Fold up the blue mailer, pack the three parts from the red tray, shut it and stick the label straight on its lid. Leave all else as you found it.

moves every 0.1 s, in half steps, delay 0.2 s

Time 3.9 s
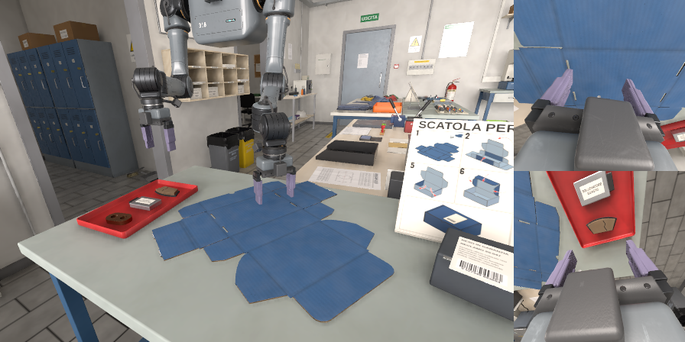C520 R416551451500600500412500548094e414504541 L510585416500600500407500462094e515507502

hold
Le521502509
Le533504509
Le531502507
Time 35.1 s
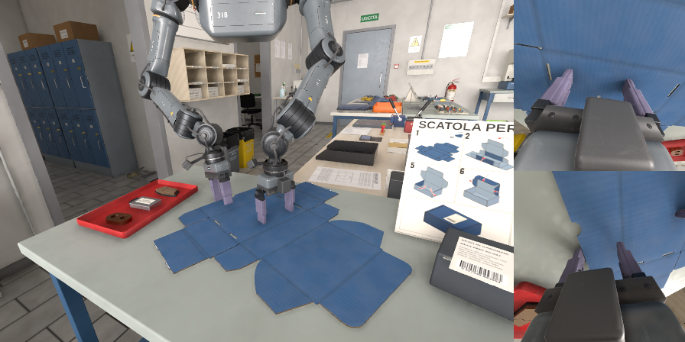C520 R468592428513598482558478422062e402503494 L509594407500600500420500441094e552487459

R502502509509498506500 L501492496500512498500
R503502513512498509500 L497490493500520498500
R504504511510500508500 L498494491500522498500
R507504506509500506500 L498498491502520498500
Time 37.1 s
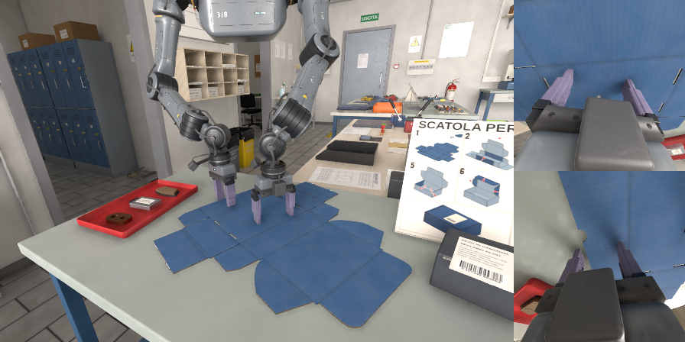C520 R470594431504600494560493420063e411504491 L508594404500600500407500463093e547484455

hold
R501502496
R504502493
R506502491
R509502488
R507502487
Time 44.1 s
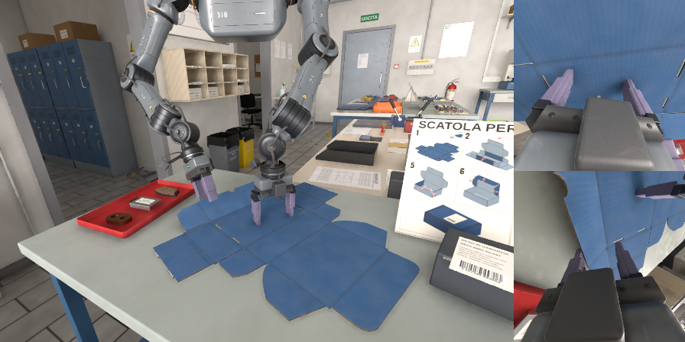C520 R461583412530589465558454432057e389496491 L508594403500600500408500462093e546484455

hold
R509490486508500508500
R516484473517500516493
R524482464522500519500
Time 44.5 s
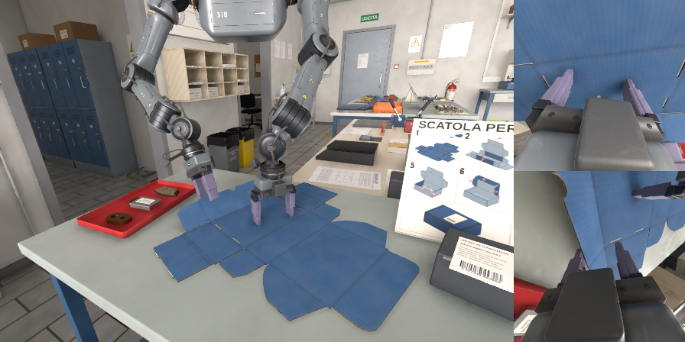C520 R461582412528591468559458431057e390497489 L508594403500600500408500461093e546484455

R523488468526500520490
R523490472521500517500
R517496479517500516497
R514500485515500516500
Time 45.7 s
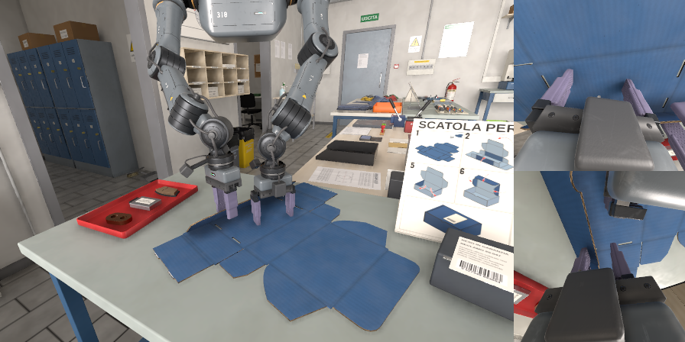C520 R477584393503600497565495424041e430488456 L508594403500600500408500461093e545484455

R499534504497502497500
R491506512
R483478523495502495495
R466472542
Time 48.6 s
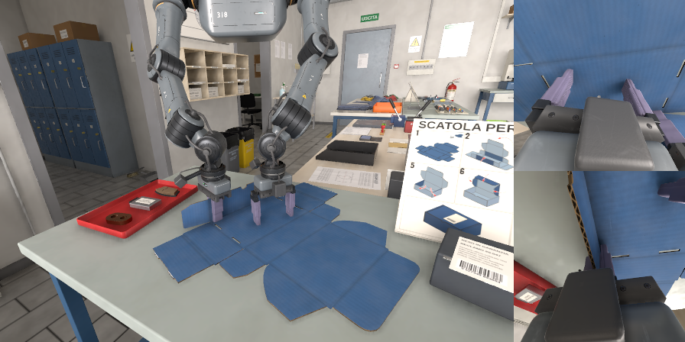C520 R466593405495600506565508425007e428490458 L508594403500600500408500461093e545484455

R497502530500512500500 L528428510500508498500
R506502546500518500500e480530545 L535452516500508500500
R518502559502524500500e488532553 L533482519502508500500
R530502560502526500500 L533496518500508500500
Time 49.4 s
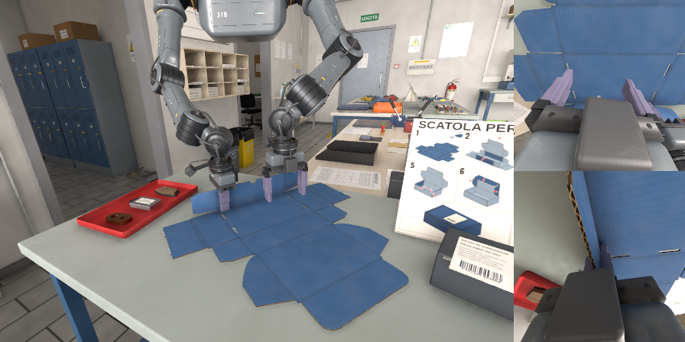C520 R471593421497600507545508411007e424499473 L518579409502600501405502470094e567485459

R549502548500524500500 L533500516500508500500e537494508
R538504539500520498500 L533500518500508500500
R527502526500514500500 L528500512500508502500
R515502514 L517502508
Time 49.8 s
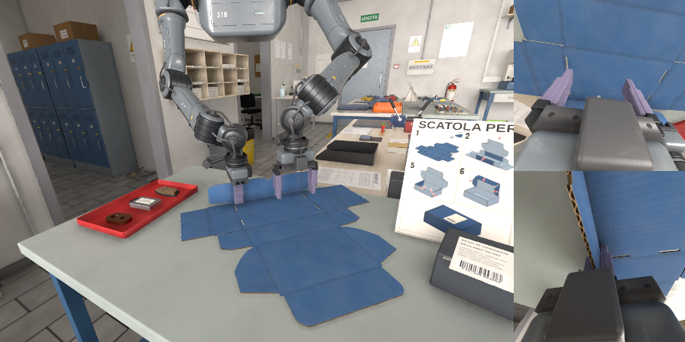C520 R481593431498600508527508404007e427503481 L525580413501600500403501476094e575485461

R505502503502502500500
R498502500 L498500500
hold
hold
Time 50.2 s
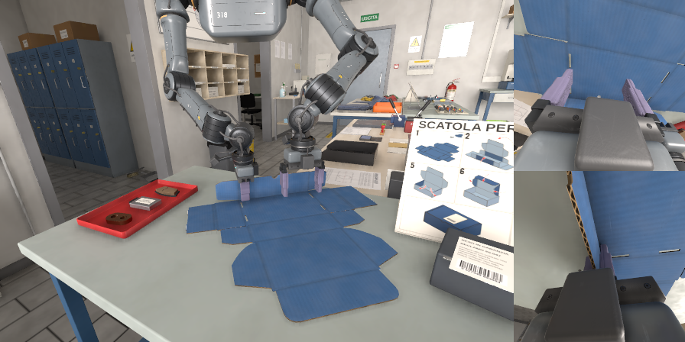C520 R485593435498600508521508403007e429504484 L529580414500600500402500479094e579485463

hold
R496502501 L498500500 B500500501
R491502502500502500500 L492500500500502500500 B501501503
R487502505500504500500 L484500500500504500500 B503502507
R480502508500504500500 L477500501500504500500 B504503511
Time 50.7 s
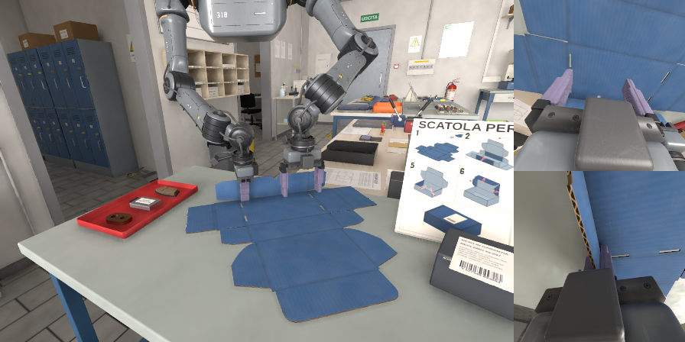C520 R485593435498600508521508403007e429504484 L529579414500600500402500479094e579485463

R475502511500506500500 L473500502500506500500 B505503514
R471502512500506500500 L467500503500508500500 B505504517
R466502515502508500500 L461500502500508500500 B506505519
R466502517502508500500 L460502504500508500500 B507506520
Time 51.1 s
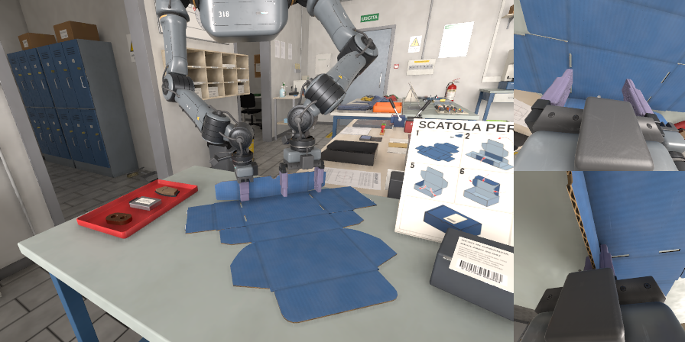C520 R485593435498600508520508402007e428505484 L529580414500600500402500480094e579485463

R466502515500508500500 L458502503500508500500 B507505521
R464502515500508498500 L458500503500508500500 B507505521
R464502515500508498500 L458500503500508500500 B507505521
R468502513500508500500 L463500502500506500500 B506505519
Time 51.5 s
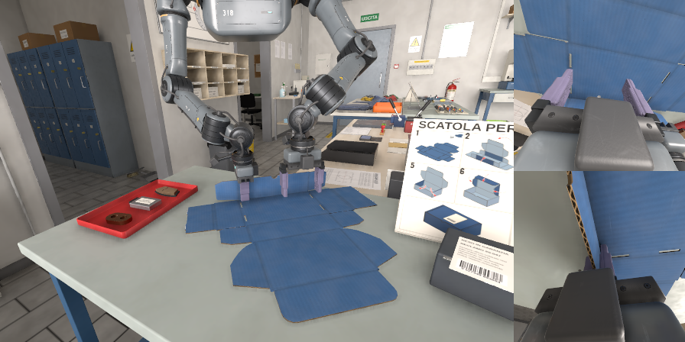C520 R485593435498600508520508402007e427506482 L529580414500600500402500480094e579486464

R473502512500506500500 L467500503500506500500 B505505517
R475502511500504500500 L471500504500506500500 B505504514
R481502510502504498500 L479500502500504500500 B504503512
R487502505 L484500499500502500500 B503502508
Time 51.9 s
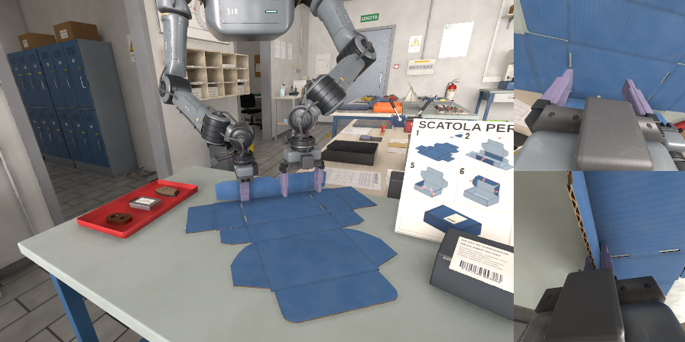C520 R485593435498600508521508402007e426506481 L529580415500600500402500479094e579487465

L492500500 B501501504
R500502502500500500500
hold
hold
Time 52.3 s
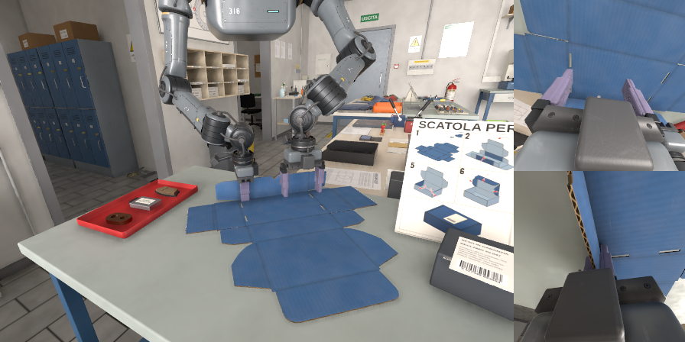C520 R485593435498600508521509403007e426506480 L529580414500600500402500479094e579487465

hold
R500500500500500500519
hold
hold
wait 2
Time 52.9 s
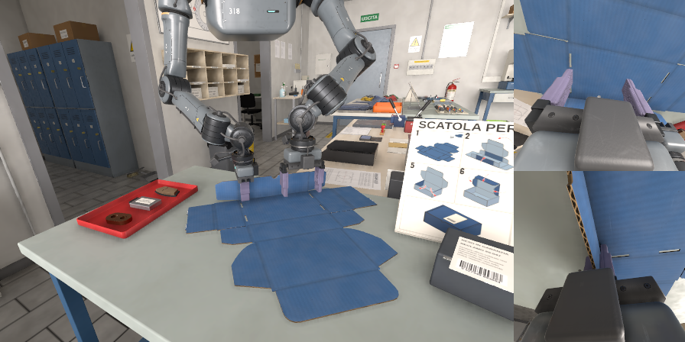C520 R485593435498600508521508403013e426506480 L529580415500600500402500479094e579487465

hold
R502480502500500500504 L502516492
R501442506 L505544479
R501416506502500500500 L505554479
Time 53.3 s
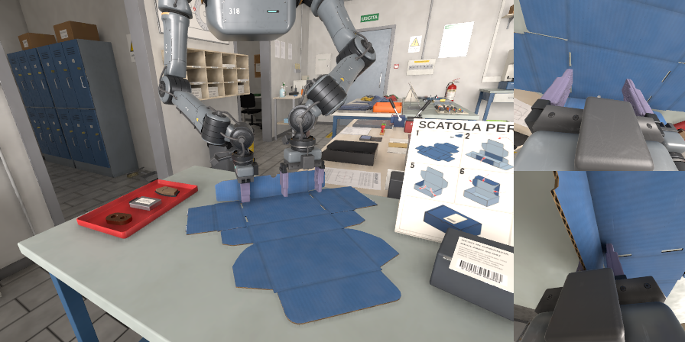C520 R485593435498600508521508403030e426506480 L529580414500600500402500479094e579487465

R501408504502500500500 L503548488
R495428503498510500497e576500580 L503534497
R486464499494526501500 L502518500
R481486494491538502494 L496508501
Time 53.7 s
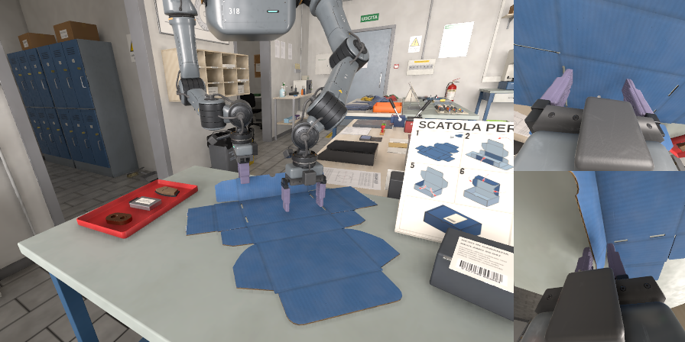C520 R486575436500600508520508402030e438508493 L530591411500600500402500479094e573487463

R482490488489540502500 L496506499
R479494502490550500488 L502506498
R466500523496568501500 L502506500
R455504537500578500488 L498504502
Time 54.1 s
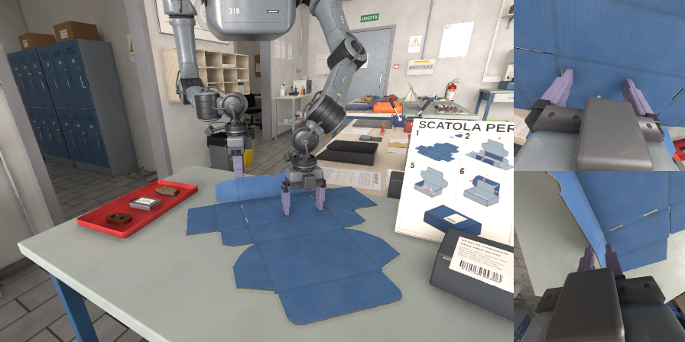C520 R482571435500600501491501400017e436507500 L530593411500600500402500479094e571487463

R454506541500580500500 L500504502
R457512536500576500500 L500504500
R467526528498568500500 L500504500
R474536523498562500500 L500506500
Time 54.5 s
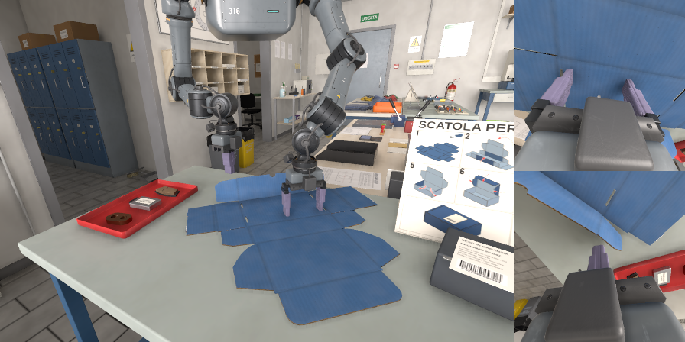C520 R472572443500600500437500422000e425505511 L530594411500600500402500479094e571487464

R474538523500560500500 L500508502
R481548512500556500500 L502510502
R489568494500548500500 L501514504
R493562484500532500500 L501516504
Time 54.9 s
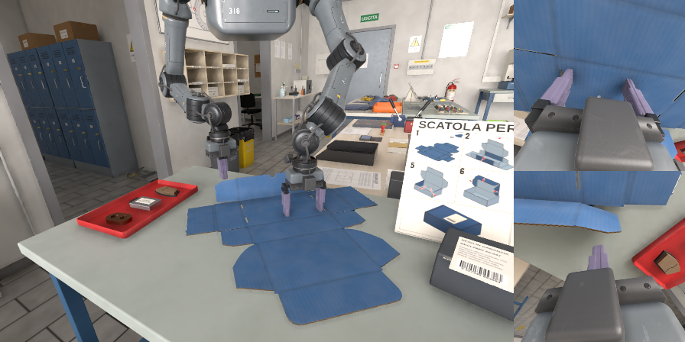C520 R467580448500600500408500460000e414501515 L530594411500600500402500479094e570487464

R498530491500514500500
hold
hold
hold
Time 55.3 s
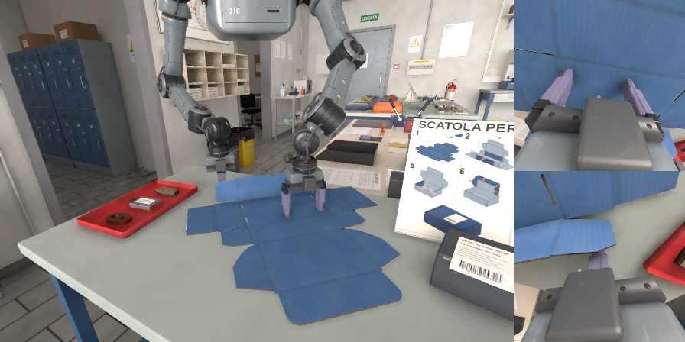C520 R466590445500600500402500480000e414502511 L530594411500600500402500479094e570487464

hold
hold
hold
R498498500
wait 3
R501502467500498500500
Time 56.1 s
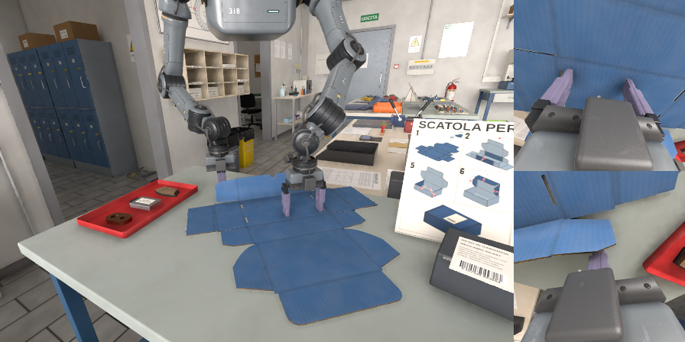C520 R466590445500600500402500479000e414502511 L530594411500600500402500479094e570487464

R502506435
R501504420
R500504424
R514502425
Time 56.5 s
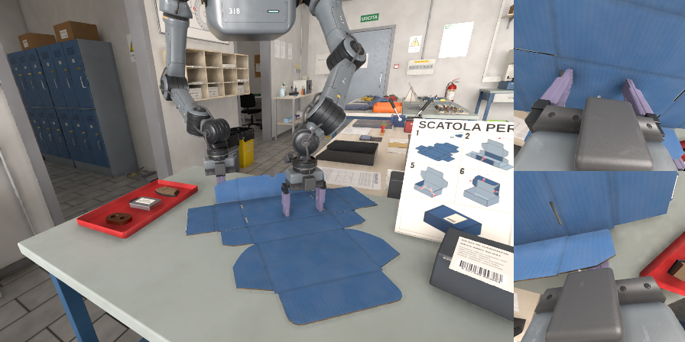C520 R466591436500600500402500478000e418504507 L530594411500600500402500479094e570487464

R535502432
R560504450
R576506470
R570504491
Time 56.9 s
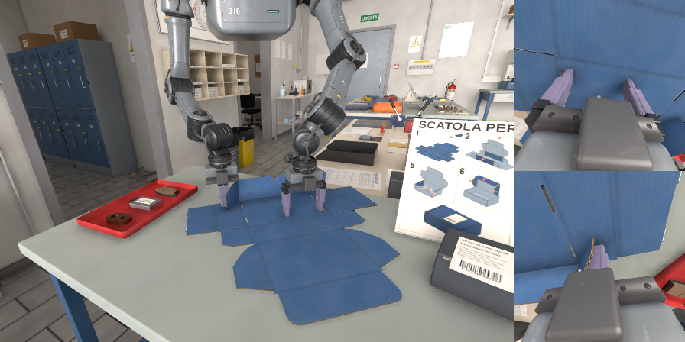C520 R472592421500600500402500478000e426507494 L530594411500600500402500479094e570487464

R558502507
R552502524
R550502536
R537500539
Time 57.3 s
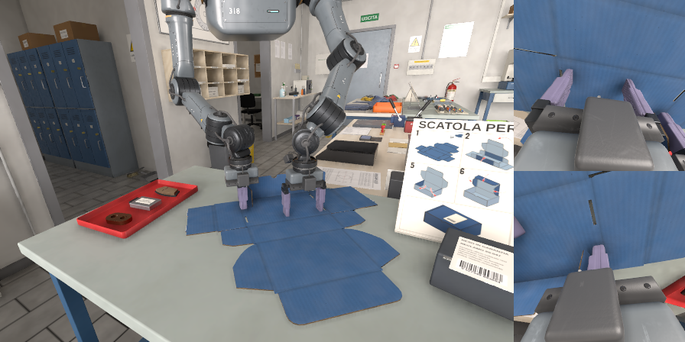C520 R486592419500600500402500478000e433508486 L530594411500600500402500479094e570487464

R521500535
R510500531
R502500521
R488498487
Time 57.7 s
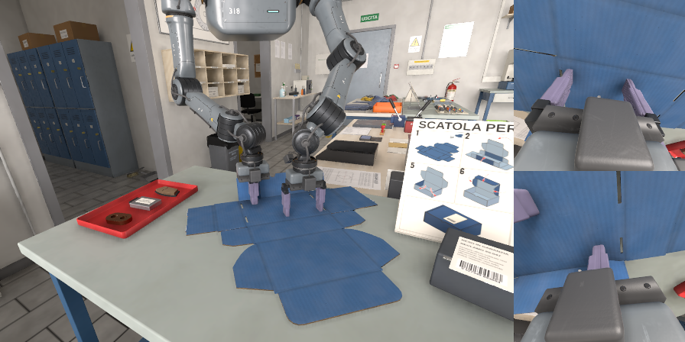C520 R494593427500600500402500478000e434508488 L530594411500600500402500479094e570487464

R473496455
R456492447
R443486461
R435468479
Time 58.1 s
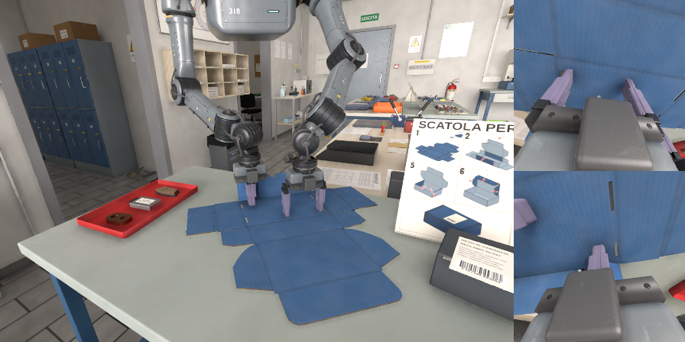C520 R490592422500600500402500478000e434508487 L530594411500600500402500479094e570487464

R435454488500500500522
R450464468
R466480441500500500540
R475488427500500502540
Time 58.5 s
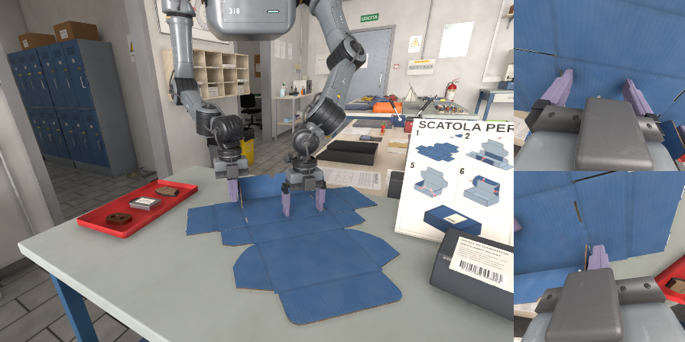C520 R477585417500600500402500478000e432508491 L530594411500600500402500479094e570487464

R480492424500500500538
R491506418501500496500e519490422
R507522413502500492500
R510528408502500490500
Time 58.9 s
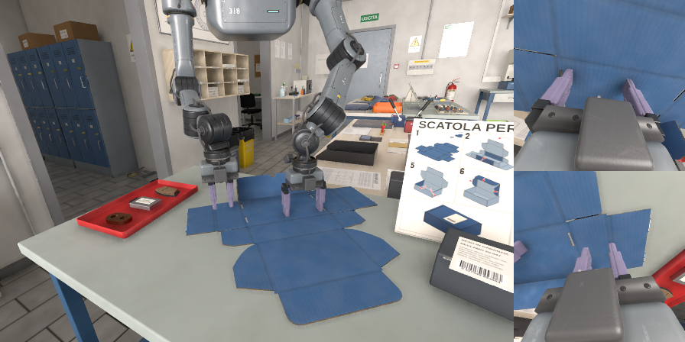C520 R472583401501600500402501478042e435507482 L530594411500600500402500479094e570487464

R512528417503500488500
R507516448
hold
hold
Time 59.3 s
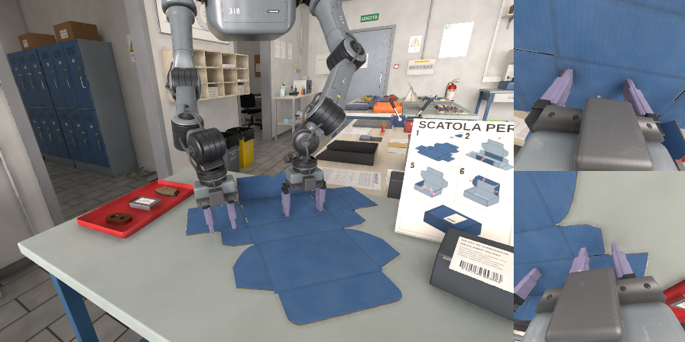C520 R474588382508600502403509478044e441502461 L530594411500600500402500479094e570488464

hold
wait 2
R498502500
R498504500
hold
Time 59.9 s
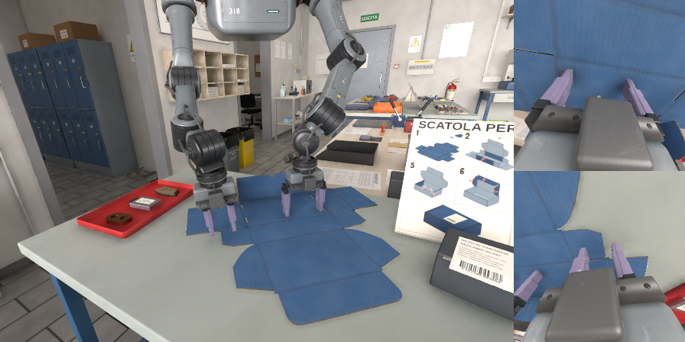C520 R475588382508600502403509478044e441501458 L530594411500600500402500479094e570487464

R498500502
hold
hold
R502516502
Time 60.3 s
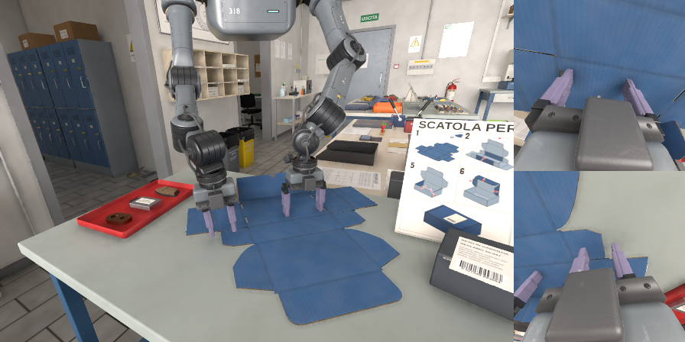C520 R474589382508600502403509478044e441501458 L530594411500600500402500479094e570487464

R507530504
R512526503
R514514503
R513506505
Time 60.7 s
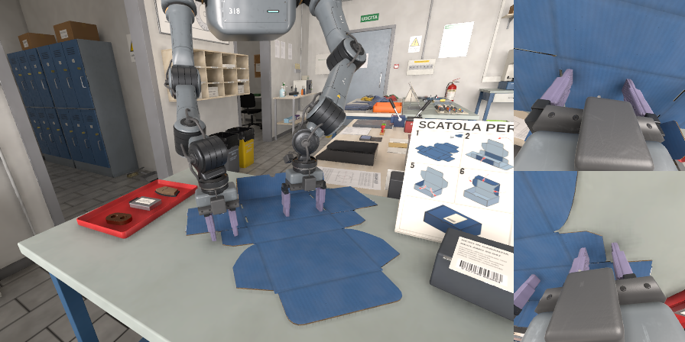C520 R476593382508600502403509478044e442500457 L530594411500600500402500479094e570487464

R515504505
R517504506
R513502505
R509498504502500492500
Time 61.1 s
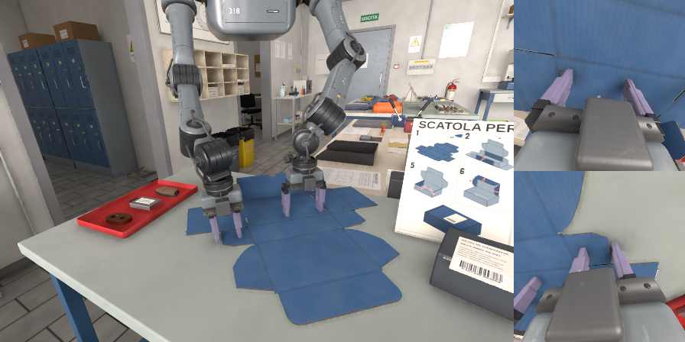C520 R478594382507600502403508478045e443499456 L530594411500600500402500479094e571487464

R507494504503500488500
R507488506504500482500
R507482506505500479500
R509474504504498480500
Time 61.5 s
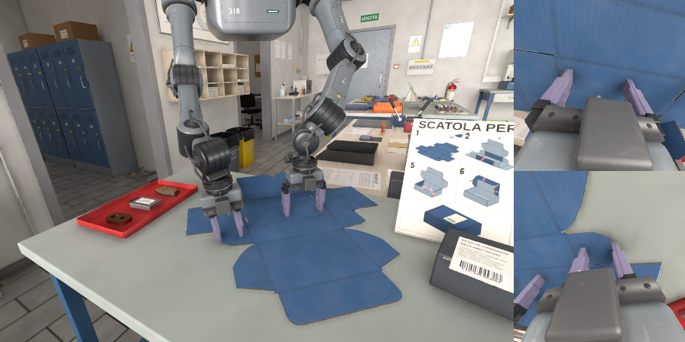C520 R478593382512599503403513479045e444500456 L530594411500600500402500479094e571488464

R513468505503498484500
R523460507502500492500
R536456512500500500500
R552464516499500506500
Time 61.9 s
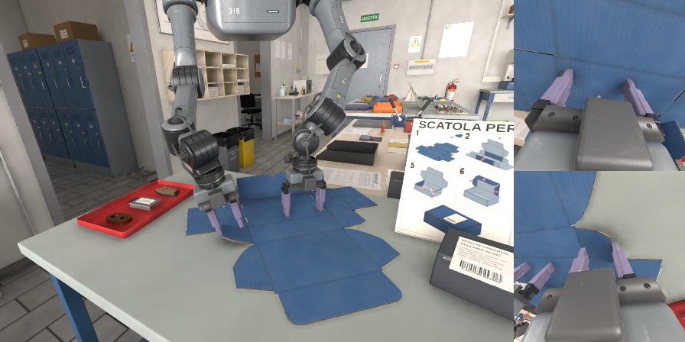C520 R479586383524597505405524479045e445500458 L530594411500600500402500479094e571487464

R566476519498500508500
R581494522498498508500
R593514525499498504500
R592540527 L501516504500502500500
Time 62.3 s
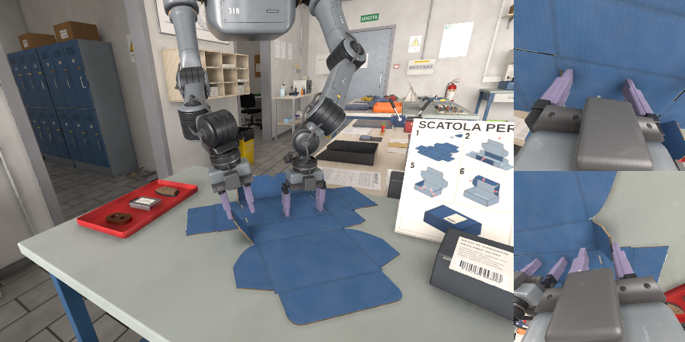C520 R488577384516599503404516479046e448502462 L530594411500600500402500478094e571487464

R577564523
R538578514
R519562506
R518542504
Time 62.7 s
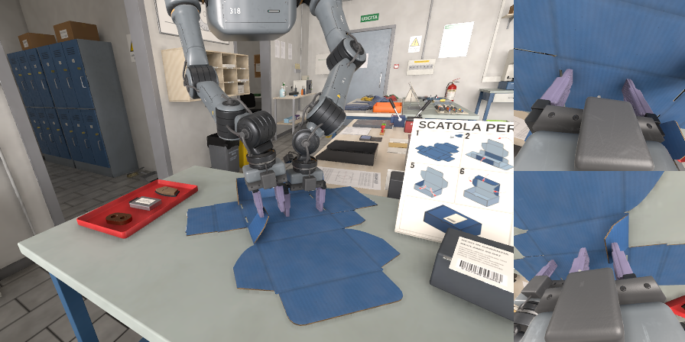C520 R505583389513599504403514479044e454500460 L530594411500600500402500478094e570487464

R500530500
R490488498
R484444497
R459432493500500502500
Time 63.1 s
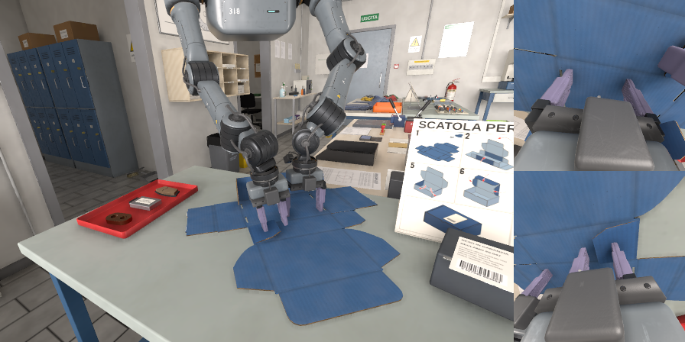C520 R507591389515599504404516478044e456497456 L530594411500600500402500478094e570488464

R431440487499500506500
R429452486497500512500
R445464490499500514500
R473480494500500510500
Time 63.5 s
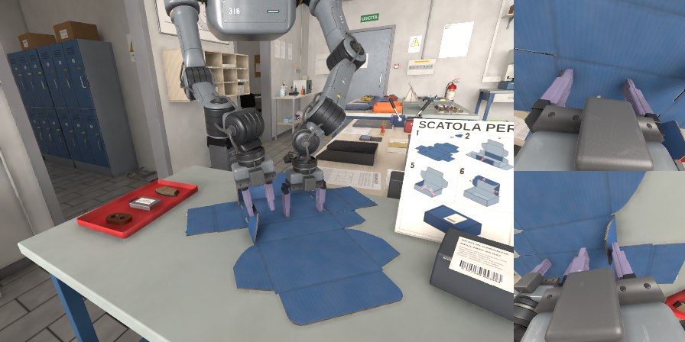C520 R497577387513599502403513478044e452501462 L530594411500600500402500478094e570487464

R490494498
hold
hold
hold
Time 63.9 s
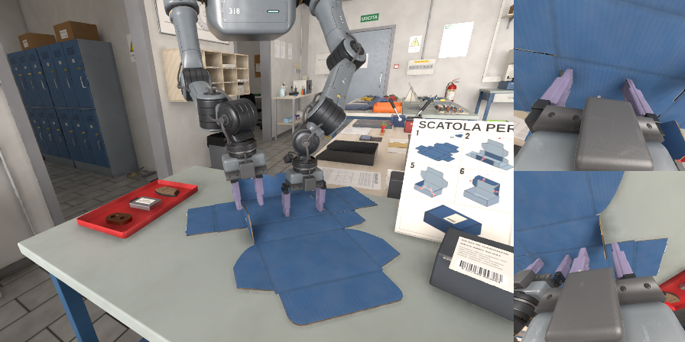C520 R492573386507600502403507478044e449502463 L530594411500600500402500478094e570487464

R497486516498500508492 L501506504
R494476529497500514489 L503492507500502500488
R499486543498500510500 L507474516
R506498546499498504486 L513456523500500500476
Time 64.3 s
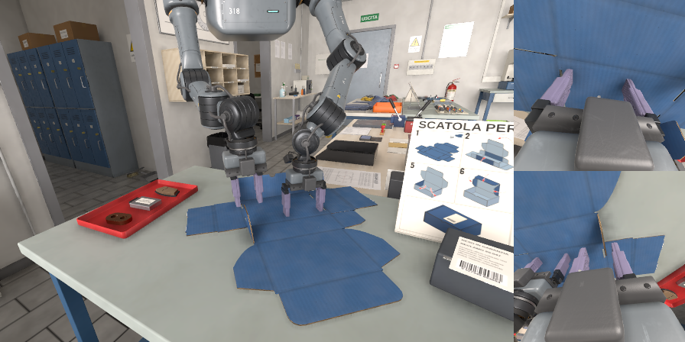C520 R491571388503600501403503478044e448502464 L530594411500600500402500478094e571488464

R508504549 L514452528500498500500
R510508549500500500532 L516452530500498500460e547498519
R520522549 L523450546500498500468e556498527
R535536547500500500540 L531448562500500500460
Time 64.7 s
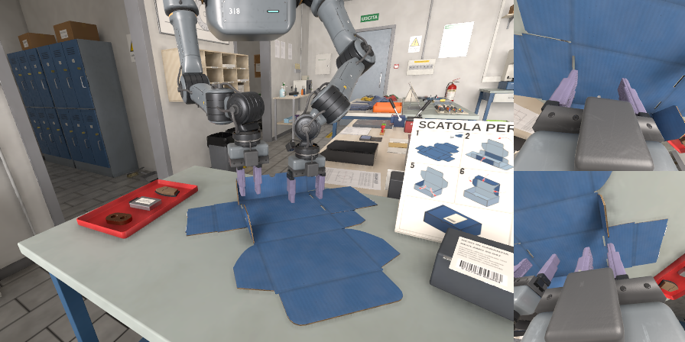C520 R492570398500600500403500477030e446505472 L533584416500600500402500478070e580488468

R541542548500500500540 L537448574502500500472
R537542545500500500540 L535452575502500500476e567482529
R526546530500500500528 L525470583e567470519
R515548516 L519490592500500498490e554482532
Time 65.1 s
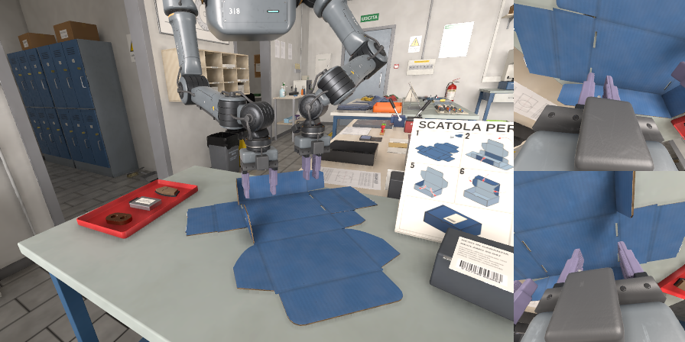C520 R499578409500600500403500478073e444506476 L539572430500600499403500477013e593488476

R510548510 L513502599e543498548
R508548512 L511506601502500500500e537502555
R505538507 L511516597e534502559
R502524500 L510528586
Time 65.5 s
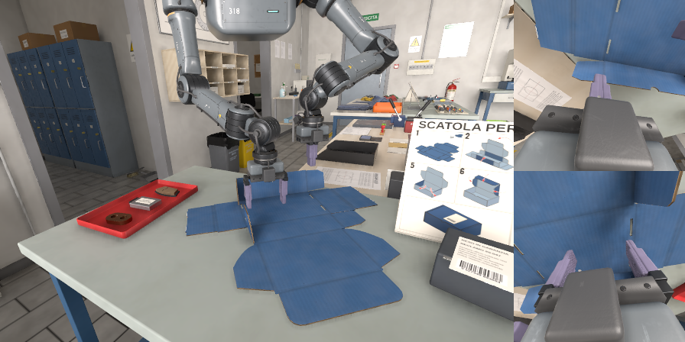C520 R503588413499600500403499478094e444506475 L543570451500600499403500478000e606484483

R498516500 L507540563
R500510500 L506546536
R500508500 L508548512
R500508498 L506544499
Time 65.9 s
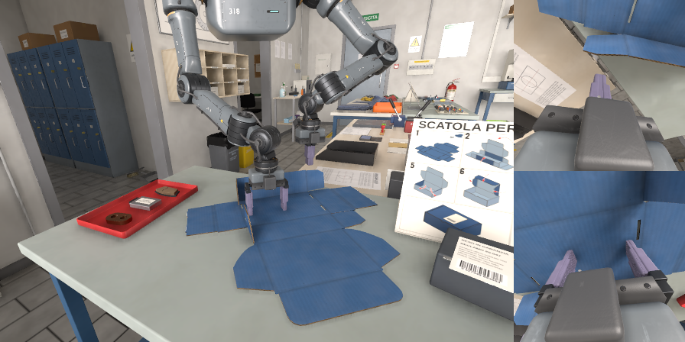C520 R503593413500600500403500478094e445505473 L545577467500600500403500478000e612485495

R500512500 L505536489
R500516500 L505528485
L503514488
L503504497
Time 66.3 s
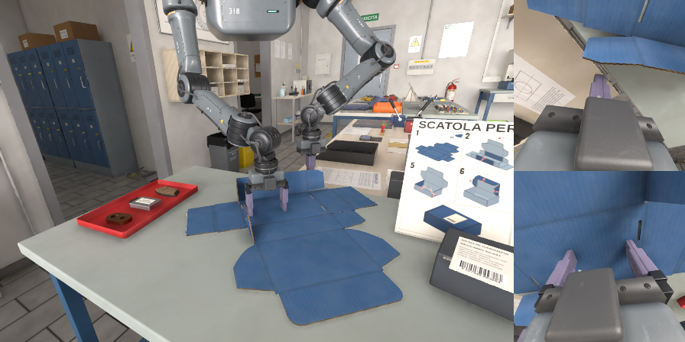C520 R503594413500600500403500477094e445505472 L546586466500600500403500478000e611486497

hold
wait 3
L504498499
hold
hold
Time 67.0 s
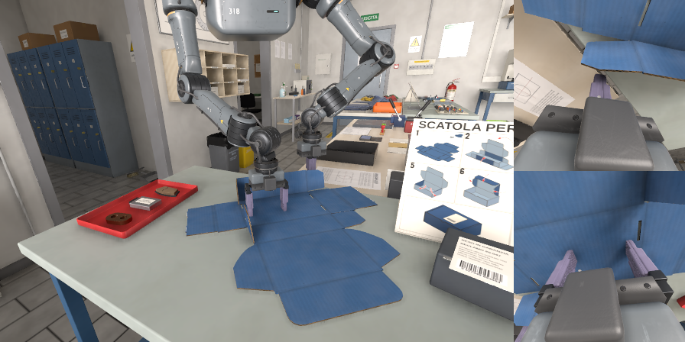C520 R503594413500600500403500477094e445505472 L546587466500600500403500478000e610487497

hold
Re494494480
Re489490465
Re487488456
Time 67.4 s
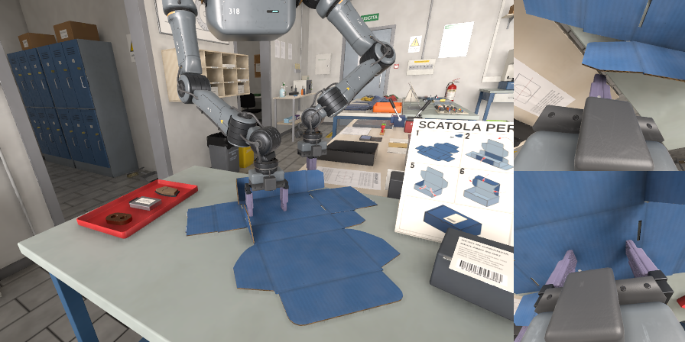C520 R503594413500600500403500477094e445505472 L547587465500600500403500478000e611486497

Re488486452
Re489484448
Re491480447
R500516500500500500500e495478448
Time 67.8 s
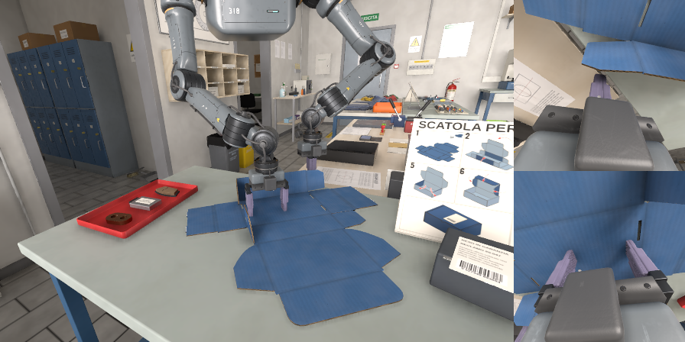C520 R503594413500600500403500477094e442503465 L547587465500600500403500478000e611486497

Re498476446
Re499474447
R500516502e503472449
Re504470452
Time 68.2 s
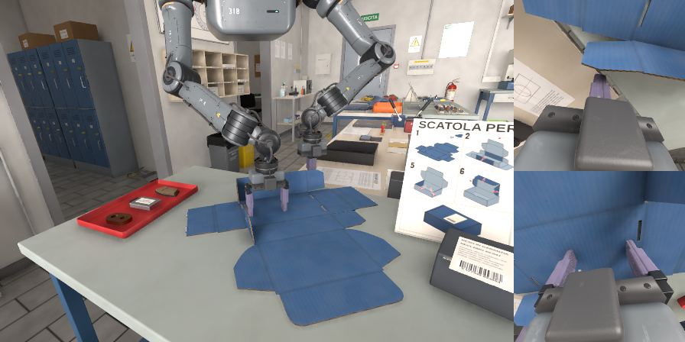C520 R503594413500600500403500478094e440499454 L547587465500600500403500478000e611486497

Re508468455
R498516502e510474465 L502500502
Re507488485
hold
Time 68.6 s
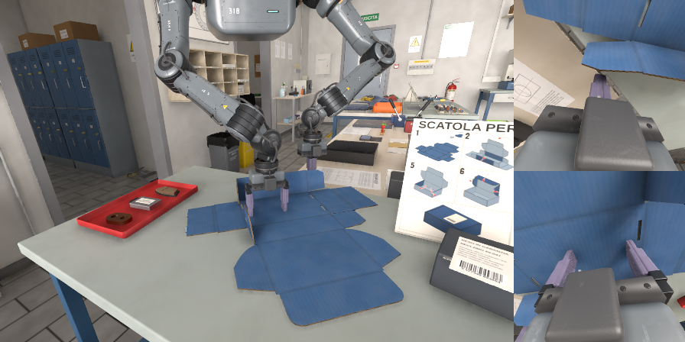C520 R504594413500600500403500478094e441492443 L547587465500600500403500478000e611486497

hold
R498518502 L507514485
R498520502 L515526469
L520520457
